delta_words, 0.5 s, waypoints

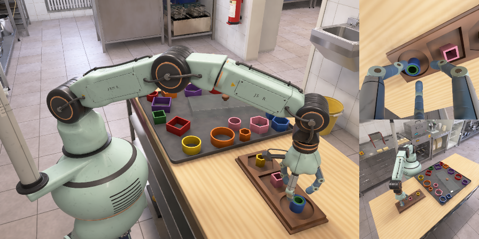R 316 631 578, 4 100 -2, 61 -1 79, 55, tips 0 -36 147, 30 18 147, -31 18 147. Base. Camera 705, -1 56 83, 100 1 0

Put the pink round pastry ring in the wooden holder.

R left 52 up 9 away 190 tipaway 1 cw 7 open 2t500499500i501501500m499501500 B500500500
